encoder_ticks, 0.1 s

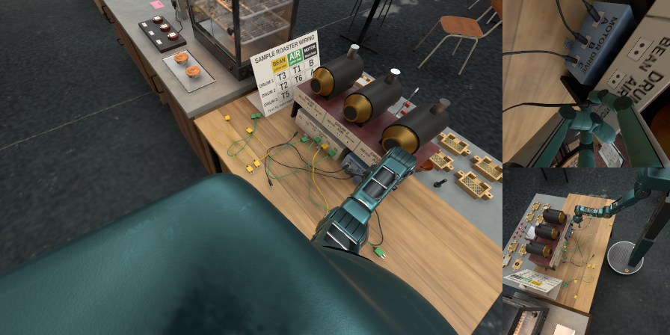R joints -14 36 65 0 -99 8, 654 130 148, 66 7 -75, 74 8 66, 21, tips 0 29 105, 12 7 153, -11 7 153. Torso joints 834. Base. Head 61 60. Camera 60 57 852, 24 43 -87, 87 -49 0
1886,2454,2787,2044,918,2143,21,0,29,105,12,7,153,-11,7,153,834,0,0,2048,2738,2734

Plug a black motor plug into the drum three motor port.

1888,2476,2748,2044,941,2141,6,0,29,105,-2,-1,146,2,-1,146,835,0,0,2048,2738,2734
